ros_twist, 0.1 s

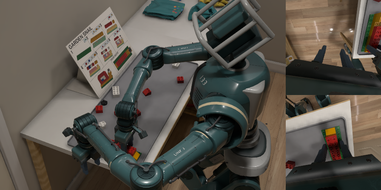R 385 129 52, -1 -1 -100, 19 98 -1, 41. L 461 317 141, 0 1 -100, -45 -89 -1, 46. Base. Camera 73 1073 1188, 19 -73 -65, -97 -25 -1

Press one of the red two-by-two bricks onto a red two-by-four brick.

right_twist: {linear: {x: 0.003, y: -0.005, z: 0.027}, angular: {x: 0.00, y: 0.03, z: -0.01}}
right_gripper: {position: 0.046}
left_twist: {linear: {x: 0.000, y: 0.000, z: 0.000}, angular: {x: 0.00, y: 0.00, z: 0.00}}
left_gripper: {position: 0.046}
cmd_vel: {linear: {x: 0.000, y: 0.000}, angular: {z: 0.00}}
